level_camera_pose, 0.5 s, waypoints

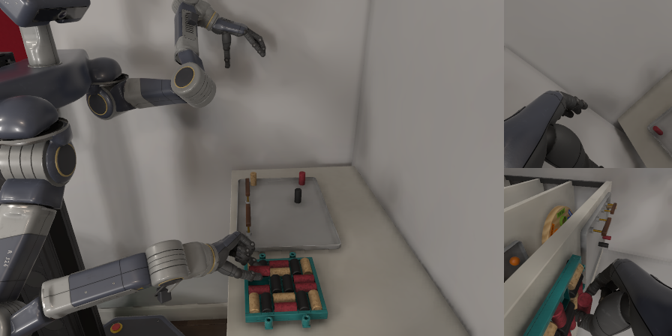R -3 555 595, 82 57 3, -3 0 100, 9, tips 15 29 124, 15 62 126, 7 45 65, -10 42 58, -22 41 52. L -27 183 1130, 31 95 10, -95 30 8, 96, tips 15 12 123, 21 -106 124, 4 -106 125, -13 -107 122, -28 -104 102. Base. Camera 1471, -1 45 89, 100 2 0
R499639399582557503497500600009t500500500i500500500m500500500r500500500l500500500 L493546533531595510405530508096t500500500i500500500m500500500r500500500l500500500 B500500500

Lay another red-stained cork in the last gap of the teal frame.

R499642399582557504496500600014t500496500i500504500r500499500
